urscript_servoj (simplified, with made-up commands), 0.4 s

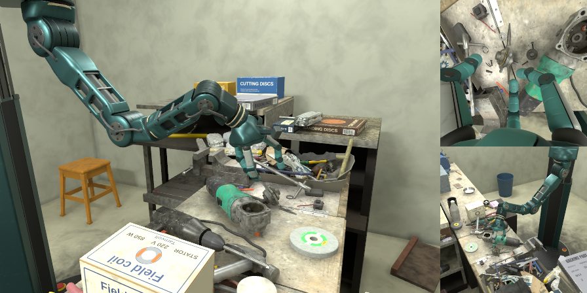R joints 43 38 80 33 -73 144, 559 -342 99, 26 -2 -97, -96 7 -26, 49, tips 0 -69 153, 12 7 153, -12 7 153. Torso joints 578. Camera 234 -980 368, 32 91 -26, 94 -34 -2
servoj([0.7574, 0.6566, 1.3945, 0.5737, -1.2712, 2.5165])
rq_move(171)
set_thumb([0.000, -0.069, 0.153])
set_index([0.012, 0.007, 0.153])
set_middle([-0.012, 0.007, 0.153])
set_torso([0.578])

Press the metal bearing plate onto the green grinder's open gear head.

servoj([0.7456, 0.6301, 1.2898, 0.5926, -1.1558, 2.4491])
rq_move(172)
set_index([0.013, 0.007, 0.153])
set_middle([-0.013, 0.007, 0.153])
